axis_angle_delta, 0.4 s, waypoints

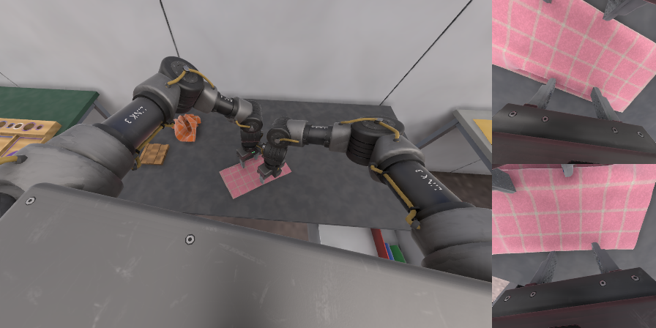R 456 -19 839, 0 0 -100, 75 -66 0, 65. L 519 83 839, 0 0 -100, -75 66 0, 68. Base. Head 12 60. Camera 115 14 1522, 49 10 -87, 21 -98 0

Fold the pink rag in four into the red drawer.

right position: -0.3 0.4 -0.2; rotation: 0.03 -0.05 -1.00 1.7; gripper: 6.8
left position: 0.2 -0.2 -0.1; rotation: 0.02 -0.08 -1.00 2.7
base: 0.0 0.0 0.1
